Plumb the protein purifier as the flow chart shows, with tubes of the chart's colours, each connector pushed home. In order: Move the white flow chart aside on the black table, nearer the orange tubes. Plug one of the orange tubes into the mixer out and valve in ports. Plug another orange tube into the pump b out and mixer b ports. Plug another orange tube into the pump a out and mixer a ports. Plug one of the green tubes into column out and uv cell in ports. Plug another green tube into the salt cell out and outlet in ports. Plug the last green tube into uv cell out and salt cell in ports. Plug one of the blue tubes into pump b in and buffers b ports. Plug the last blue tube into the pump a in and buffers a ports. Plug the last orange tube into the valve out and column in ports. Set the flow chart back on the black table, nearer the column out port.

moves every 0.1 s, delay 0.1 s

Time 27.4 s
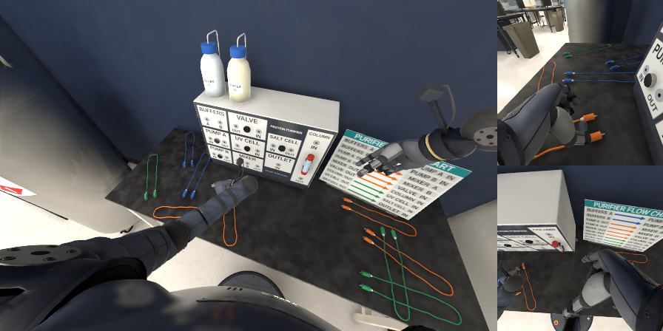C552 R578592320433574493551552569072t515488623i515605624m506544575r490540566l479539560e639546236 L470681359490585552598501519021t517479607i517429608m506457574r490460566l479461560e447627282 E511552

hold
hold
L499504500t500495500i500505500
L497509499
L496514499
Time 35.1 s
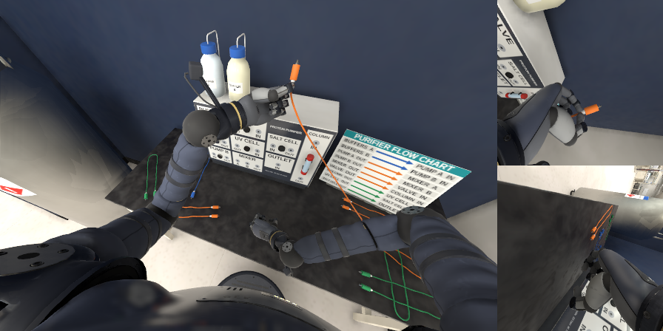C552 R518674314520554582403524508021t516522607i517572607m506544574r490540566l478539560e599598281 L523543338590456494474458413000t518463606i519447608m506455565r490458557l478459552e430618293 E511552

L458500511502504495500t500492496
L463500511t500495497i501505497
L469500510t500496498i501504498l501500500
L475500508m500500501l501501501
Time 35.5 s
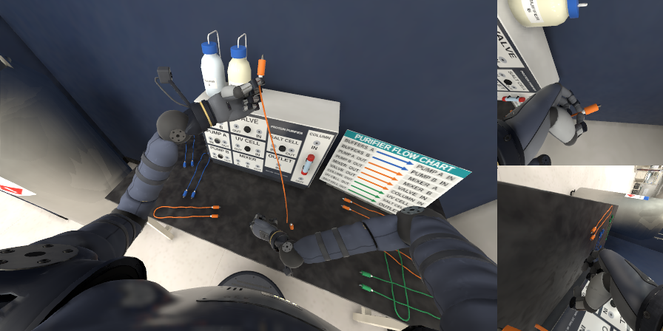C552 R518674314520554582403524508021t516522607i517572607m506544574r490540566l478539560e599598281 L506543343586450490468462414000t518463606i519447608m507455563r490457556l478458551e412614289 E511552

L481500506r500500501
L486500504m500500502
L490500503
L494500502
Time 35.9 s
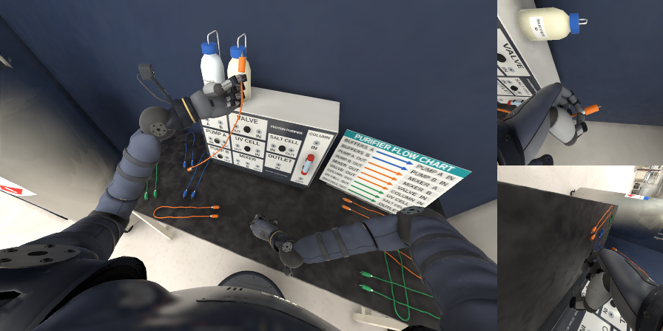C552 R518674314520554582403524508021t516522607i517572607m506544574r490540566l478539560e599598281 L498543345586450490467462414000t518463606i519447608m506455565r490457557l478459552e406612287 E511552

hold
hold
hold
hold
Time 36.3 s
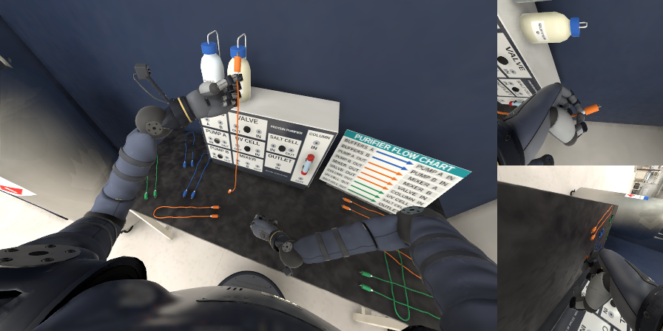C552 R518674314520554582403524508021t516522607i517572607m506544574r490540566l478539560e599598281 L497543345586450490467462414000t518463606i519447608m506455565r490457557l478459552e405611286 E511552

hold
hold
hold
hold
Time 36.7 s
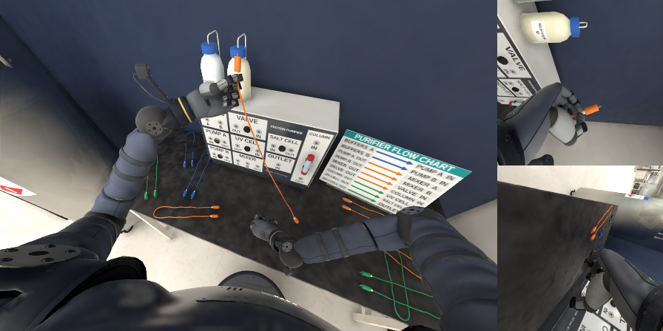C552 R518674314520554582403524508021t516522607i517572607m506544574r490540566l478539560e599598281 L497543345586450490467462414000t518463606i519447608m506455565r490457557l478459552e405611286 E511552

hold
hold
hold
hold
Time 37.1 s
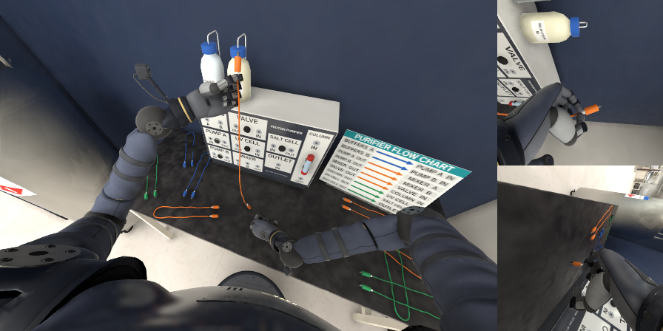C552 R518674314520554582403524508021t516522607i517572607m506544574r490540566l478539560e599598281 L497543345586450490467462414000t518463606i519447608m506455565r490457557l478459552e405611286 E511552

hold
hold
hold
hold
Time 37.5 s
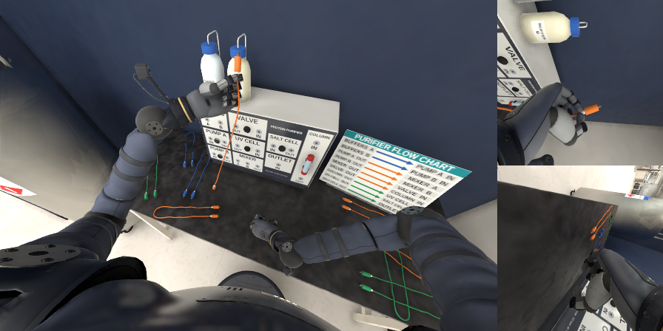C552 R518674314520554582403524508021t516522607i517572607m506544574r490540566l478539560e599598281 L497543345586450490467462414000t518463606i519447608m506455565r490457557l478459552e405611286 E511552

hold
hold
hold
hold
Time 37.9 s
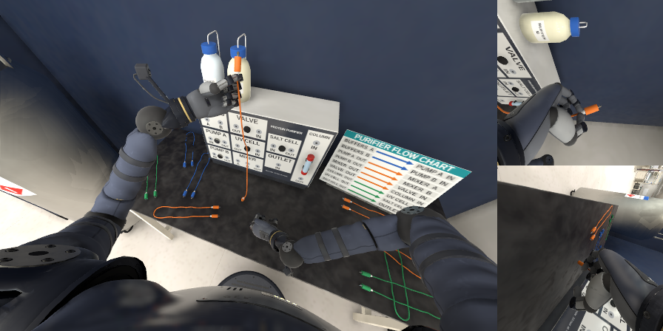C552 R518674314520554582403524508021t516522607i517572607m506544574r490540566l478539560e599598281 L497543345586450490467462414000t518463606i519447608m506455565r490457557l478459552e405611286 E511552

hold
hold
hold
hold
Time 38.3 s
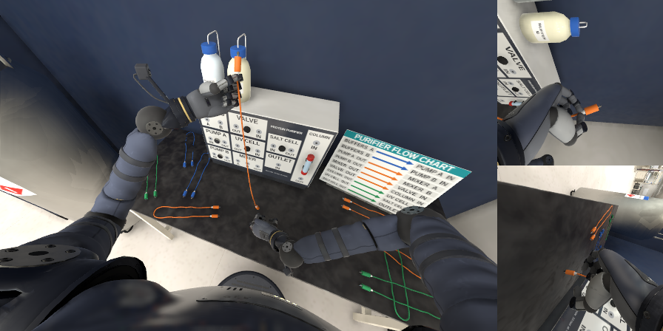C552 R518674314520554582403524508021t516522607i517572607m506544574r490540566l478539560e599598281 L497543345586450490467462414000t518463606i519447608m506455565r490457557l478459552e405611286 E511552

L500502500
L500504500
L500506500
L500508500
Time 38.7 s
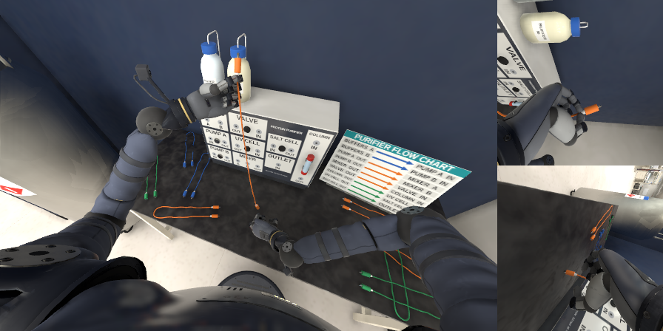C552 R518674314520554582403524508021t516522607i517572607m506544574r490540566l478539560e599598281 L497544345586450490467462413000t518463606i519447608m506455565r490457557l478459552e405612285 E511552

L500511499
L500511499
L500510500
L500508500
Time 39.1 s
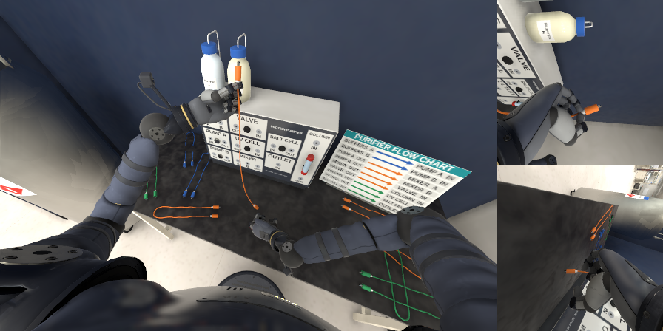C552 R518674314520554582403524508021t516522607i517572607m506544574r490540566l478539560e599598281 L497549345586450490467462414000t518463606i519447608m506455565r490457557l478459552e405614282 E511552

L501506500
L501504500
L500503500
hold
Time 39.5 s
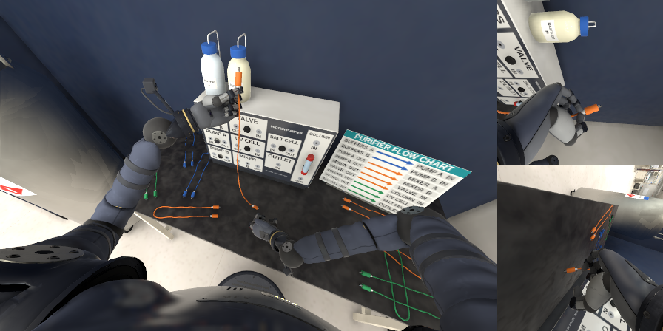C552 R518674314520554582403524508021t516522607i517572607m506544574r490540566l478539560e599598281 L497551345586450489467462414000t518463606i519447608m506455565r490457557l478459552e405614281 E511552

hold
L500499500
R500499500499499500500 L500498500
R497496502494497502500 L500493500
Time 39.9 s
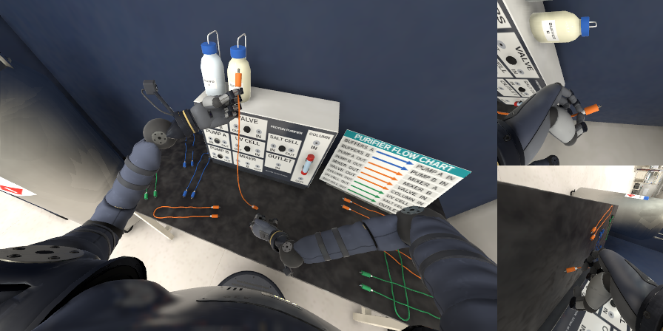C552 R518674314520554582403524507021t516522607i517572607m506544574r490540566l478539560e599597281 L497551346586450490467462414000t518463606i519447608m506455565r490457557l478459552e405614281 E511552

R494492505489494506500 L502488500
R489485509484490512500 L508484502501500500500
R485480512482487517500 L515482504501500501500
R486478514487485523500 L521484508502499503500
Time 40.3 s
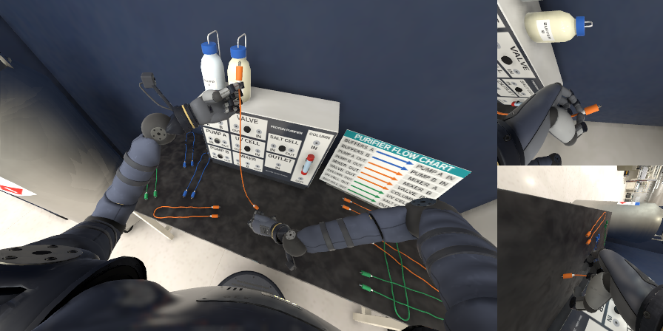C552 R514670317504569572401512493021t516522607i517572607m506544574r490540566l478539560e604587285 L499546346586450489467462413000t518463606i519447608m506455565r490457557l478459552e408612288 E511552

R488480514494485526500 L522488511503498505500
R493485510500486523500 L518493512504499507500
R495489508504488520500 L511497511505499508500
R496492507506490517500 L505499509504499506500
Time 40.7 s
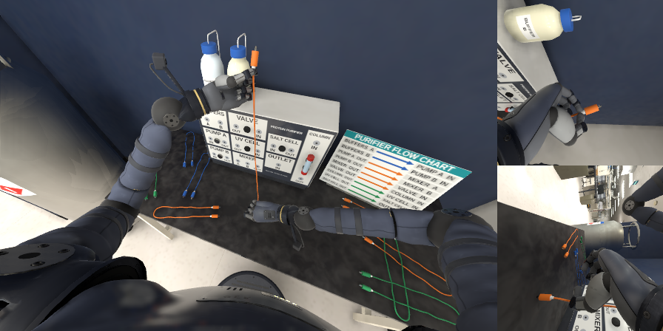C552 R507662321465569563406478472021t516522607i517572607m506544574r490540566l478539560e610598269 L507542351590458488472464411000t518463606i519447608m506455565r490457557l478459552e412608297 E511552

R496494506507491514500 L501500506502499503500
R497496504507493511500 L500501503
R498498502505494509500 L500501502500500501500
R500499501503497506500
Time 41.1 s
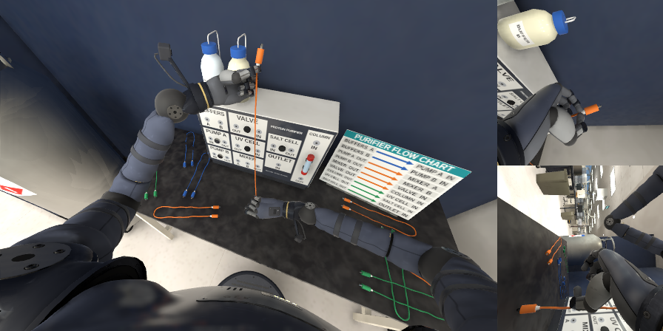C552 R505659324445555563416464459021t516522607i517572607m506544574r490540566l478539560e608609259 L509542353592463488474466410000t518463606i519447608m506455565r490457557l478459552e413607298 E511552

hold
hold
hold
hold
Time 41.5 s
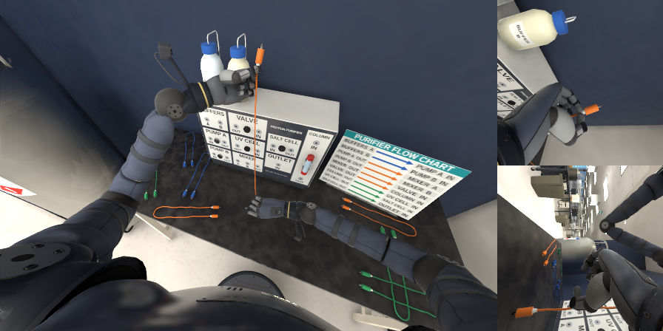C552 R505658324442552563418462457021t516522607i517572607m506544574r490540566l478539560e607611258 L508542353592463488474466410000t518463606i519447608m506455565r490457557l478459552e413607298 E511552

hold
hold
hold
hold
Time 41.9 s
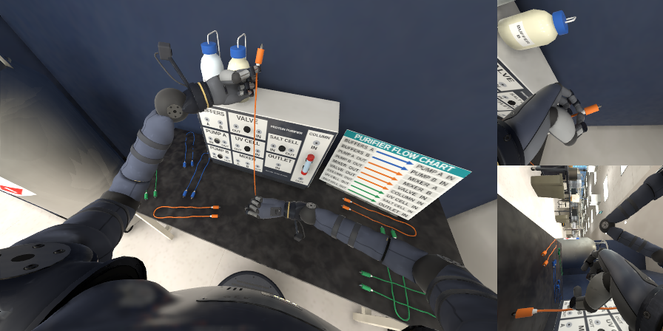C552 R505658324442552563418462457021t516522607i517572607m506544574r490540566l478539560e607611258 L508542353592463488474465410000t518463606i519447608m506455565r490457557l478459552e413607298 E511552

hold
hold
hold
L500501499
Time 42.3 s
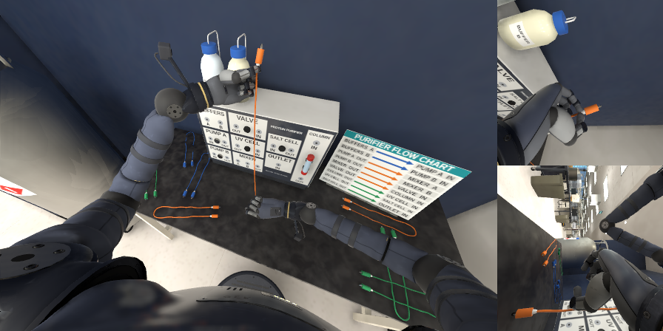C552 R505658324442552563418462457021t516522607i517572607m506544574r490540566l478539560e607611258 L508542353592463488474465410000t518463606i519447608m506455565r490457557l478459552e413607298 E511552

L500503499
L500506500
L500509500
L500510500
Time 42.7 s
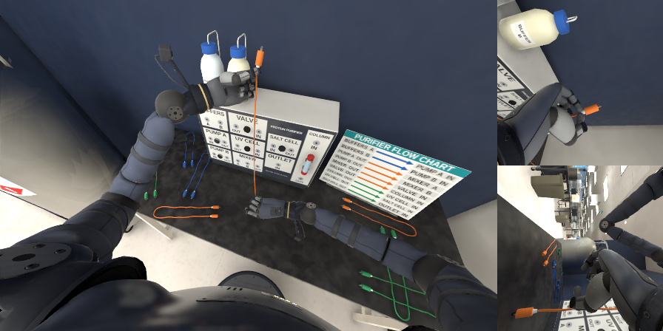C552 R505658324442552563418462457021t516522607i517572607m506544574r490540566l478539560e607611258 L508544353592463488474465410000t518463606i519447608m506455565r490457557l478459552e413608297 E511552

L500511500
L500510500
L500508499
L500506499
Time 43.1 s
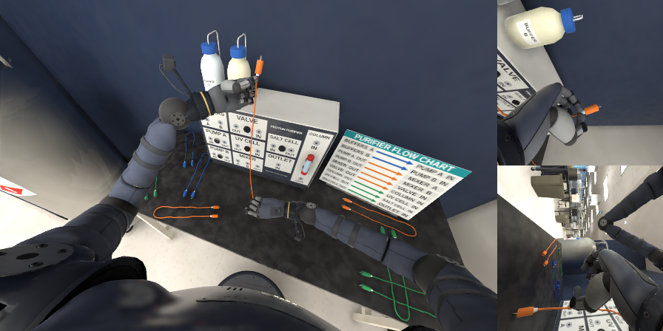C552 R505658324442552563418462457021t516522607i517572607m506544574r490540566l478539560e607611258 L508548353592463488474465410000t518463606i519447608m506455565r490457557l478459552e412610294 E511552

L500504500
L500502500
hold
hold
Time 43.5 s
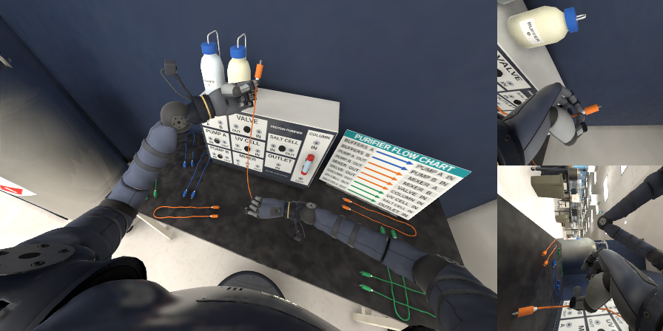C552 R505658324442552563418462457021t516522607i517572607m506544574r490540566l478539560e607611258 L508550353592463488474465410000t518463606i519447608m506455565r490457557l478459552e412610294 E511552

hold
L500502500
L500504500
L500506500
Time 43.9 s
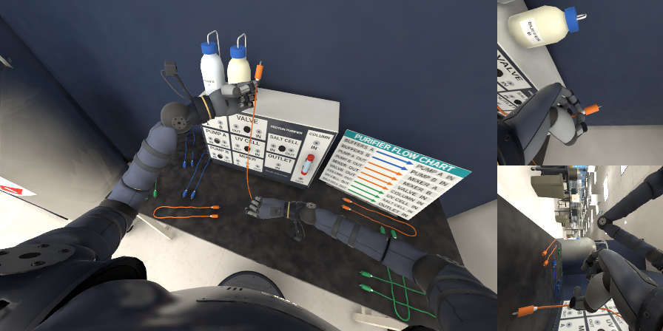C552 R505658324442552563418462457021t516522607i517572607m506544574r490540566l478539560e607611258 L508551353592463488474465410000t518463606i519447608m506455565r490457557l478459552e412610293 E511552

L500508500
L500510500
L500511499
L500510499
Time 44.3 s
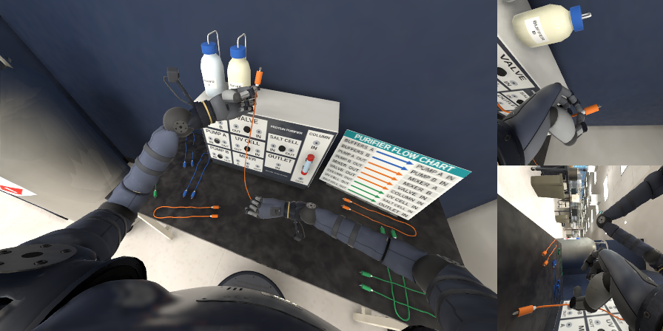C552 R505658324442552563418462457021t516522607i517572607m506544574r490540566l478539560e607611258 L508555353592463488474466410000t518463606i519447608m506455565r490457557l478459552e411612291 E511552

L500509500
L500506500
L500504500
L500502500
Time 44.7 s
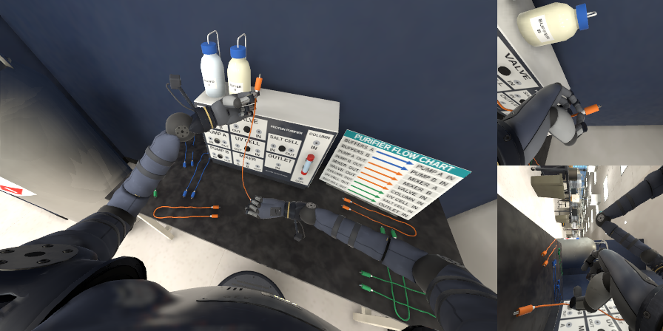C552 R505658324442552563418462457021t516522607i517572607m506544574r490540566l478539560e607611258 L508558353592463488474466410000t518463606i519447608m506455565r490457557l478459552e411613289 E511552

hold
hold
hold
R500501500500499500500 L500499500
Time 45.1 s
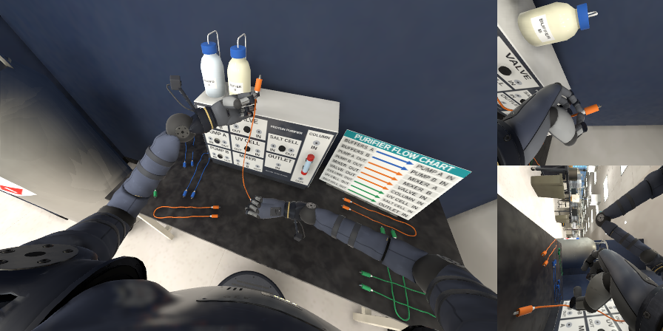C552 R505658324442552563418462457021t516522607i517572607m506544574r490540566l478539560e607611258 L508558353592463488474465410000t518463606i519447608m506455565r490457557l478459552e411613289 E511552

R501506498499493498500 L500494500
R502513497498487496500 L500487498499500499500
R505521496496481494500 L500482491497499498500
R506525494495478493500 L500480483495499497500
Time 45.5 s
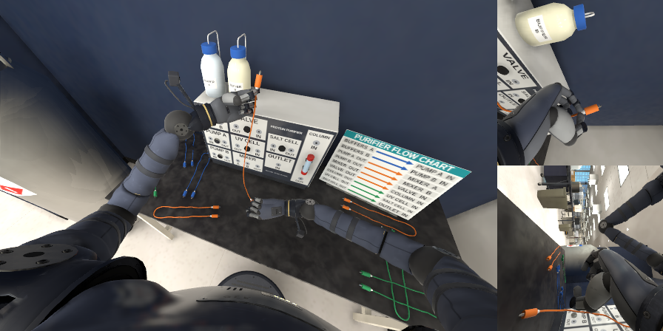C552 R505664322435556551425464444021t516522607i517572607m506544574r490540566l478539560e605608265 L508553352592462489474464410000t518463606i519447608m506455565r490457557l478459552e411612291 E511552

R505520494496481494500 L498477476493499496500
R503514496497486496500 L495474474494500495500
R502507498 L491472482497501494500
R501502499500498499500 L488474495500502494500
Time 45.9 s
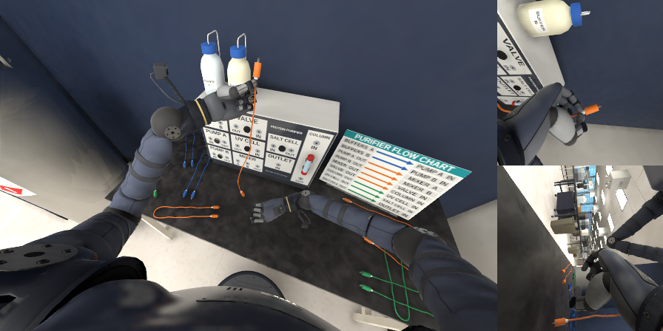C552 R507670320430562534436466431021t516522607i517572607m506544574r490540566l478539560e599606272 L506542343589455493472459413000t518463606i519447608m506455565r490457557l478459552e414613291 E511552

L484485507501503495500
L481495515501502497500
L482500515501501498500
L486500510
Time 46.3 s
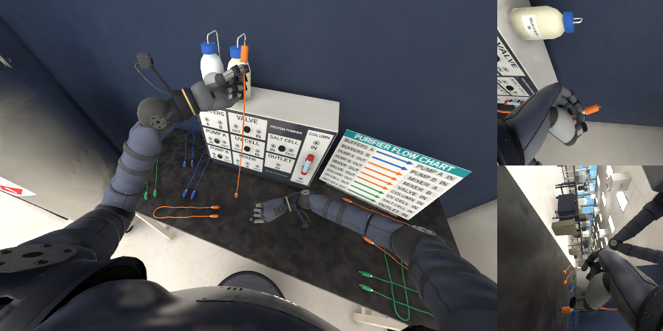C552 R507671320430562534436466431021t516522607i517572607m506544574r490540566l478539560e599606272 L499538347586450489467462414000t518463606i519447608m506455565r490457557l478459552e409610291 E511552

L491501506
L495500504
L498500502
hold
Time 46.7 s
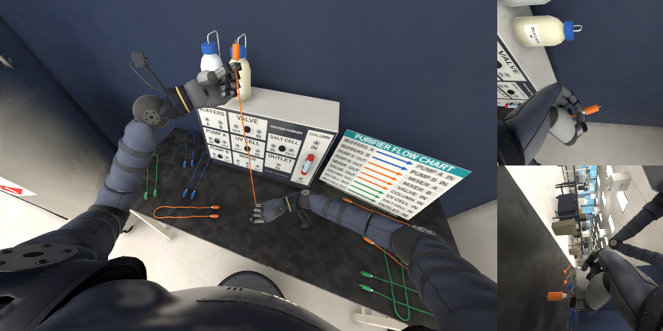C552 R507671320430562534436466431021t516522607i517572607m506544574r490540566l478539560e599606272 L496538349586450489467462414000t518463606i519447608m506455565r490457557l478459552e407610291 E511552

L499500500
hold
hold
hold
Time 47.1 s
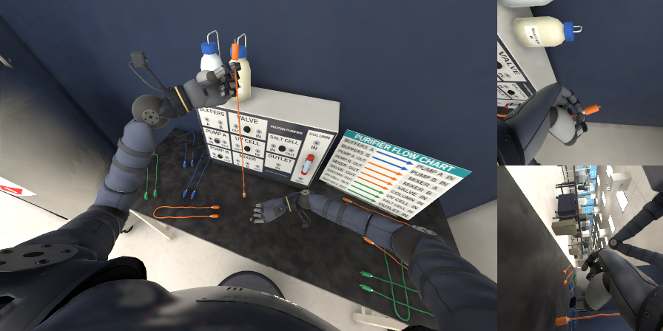C552 R507671320430562534436466431021t516522607i517572607m506544574r490540566l478539560e599606272 L496538349586450489467462414000t518463606i519447608m506455565r490457557l478459552e407610290 E511552

hold
hold
hold
hold
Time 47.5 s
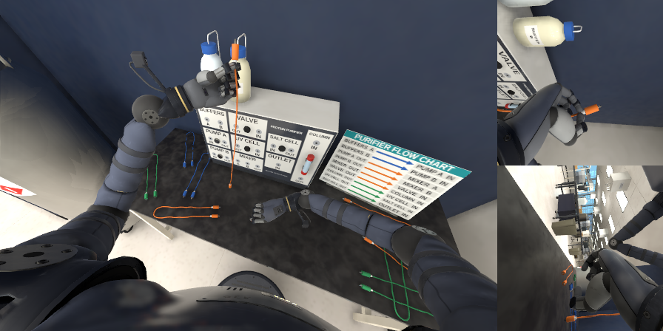C552 R507671320430562534436466431021t516522607i517572607m506544574r490540566l478539560e599606272 L496538349586450489467462414000t518463606i519447608m506455565r490457557l478459552e407610290 E511552

hold
hold
hold
hold
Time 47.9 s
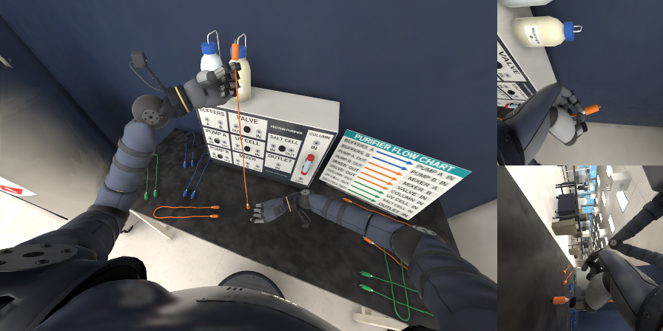C552 R507671320430562534436466431021t516522607i517572607m506544574r490540566l478539560e599606272 L496538349586450489467462414000t518463606i519447608m506455565r490457557l478459552e407610290 E511552

hold
hold
hold
hold
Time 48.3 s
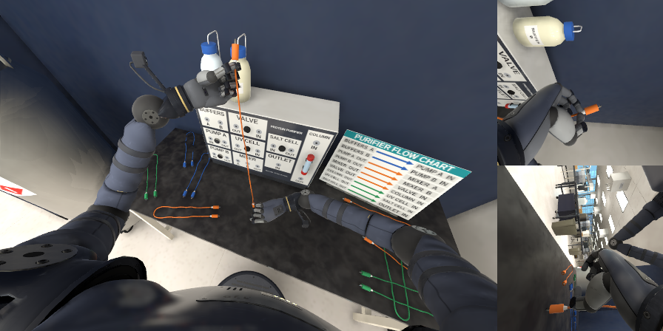C552 R507671320430562534436466431021t516522607i517572607m506544574r490540566l478539560e599606272 L496538349586450489467462414000t518463606i519447608m506455565r490457557l478459552e407610290 E511552

hold
L500502500
L500504500
L500506500
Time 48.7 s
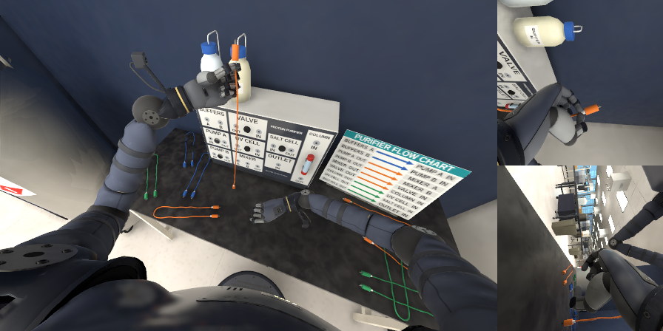C552 R507671320430562534436466431021t516522607i517572607m506544574r490540566l478539560e599606272 L496539349586450489467462414000t518463606i519447608m506455565r490457557l478459552e407610290 E511552

L500508500
L500510500
L500511499
L500510499
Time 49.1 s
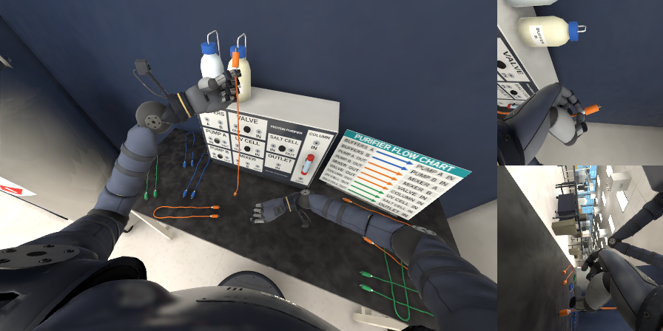C552 R507671320430562534436466431021t516522607i517572607m506544574r490540566l478539560e599606272 L496543349586450489467462414000t518463606i519447608m506455565r490457557l478459552e407612287 E511552

L500508500
L500506500
L501504500
L501502500
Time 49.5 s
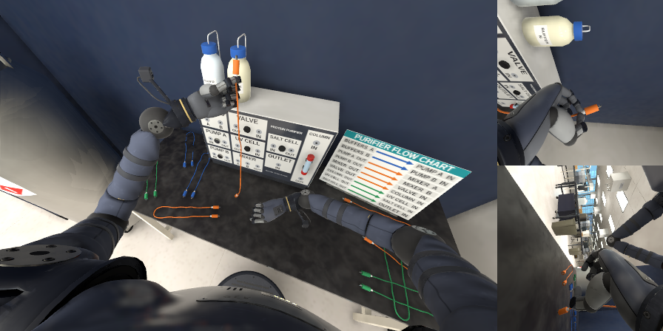C552 R507671320430562534436466431021t516522607i517572607m506544574r490540566l478539560e599606272 L496546349586450489467462414000t518463606i519447608m506455565r490457557l478459552e407613285 E511552

L500501500
hold
hold
hold
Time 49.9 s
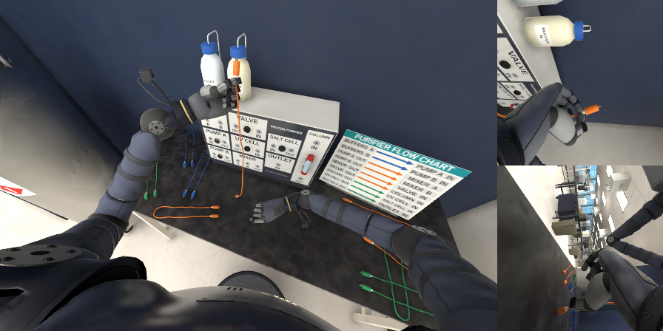C552 R507671320430562534436466431021t516522607i517572607m506544574r490540566l478539560e599606272 L496547349586450489467462414000t518463606i519447608m506455565r490457557l478459552e407613285 E511552

hold
hold
hold
hold
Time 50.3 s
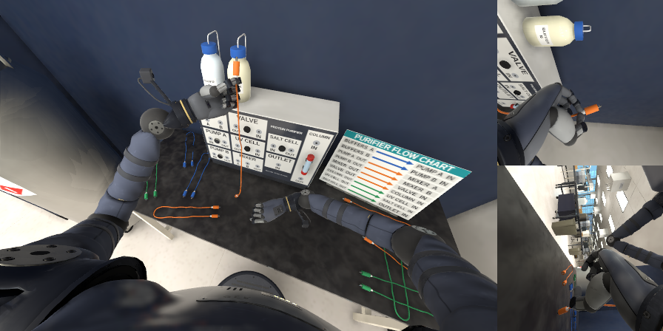C552 R507671320430562534436466431021t516522607i517572607m506544574r490540566l478539560e599606272 L496547349586450489467462414000t518463606i519447608m506455565r490457557l478459552e407613285 E511552

L500501499
L500504500
L500507500
L500508500
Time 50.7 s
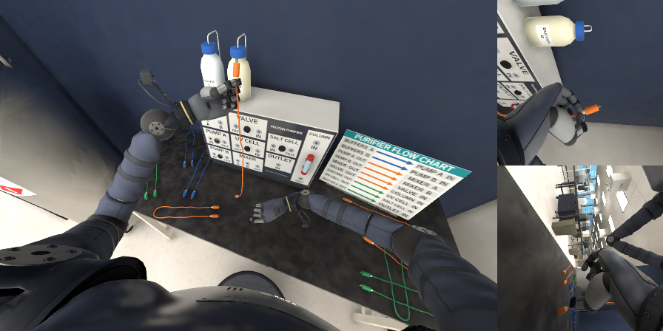C552 R507671320430562534436466431021t516522607i517572607m506544574r490540566l478539560e599606272 L496548349586450489467462414000t518463606i519447608m506455565r490457557l478459552e407614284 E511552

L500510499
L500511499
L500510500
L500508500
